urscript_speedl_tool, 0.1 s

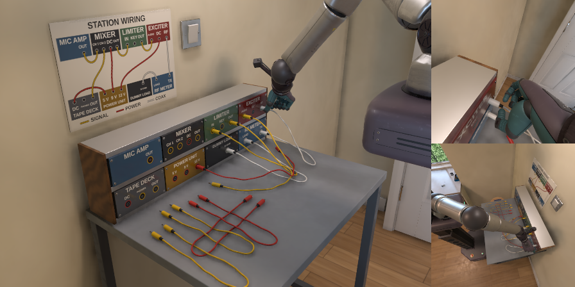R 178 463 1309, -36 90 26, 59 0 81, 7, tips 18 31 107, 18 63 108, 6 43 74, -10 41 64, -22 40 59. Base. Camera 594, -1 41 91, 100 3 0

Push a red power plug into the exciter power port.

speedl(in_tool([-0.085, -0.067, -0.103, -0.14, 0.00, 0.28]), a=5)
rq_move(238)
set_thumb([0.000, 0.000, 0.000])
set_index([0.000, 0.000, 0.000])
set_middle([0.000, 0.000, 0.000])
set_ring([0.000, 0.000, 0.000])
set_little([0.000, 0.000, 0.000])
set_base([0.000, 0.000, 0.00])
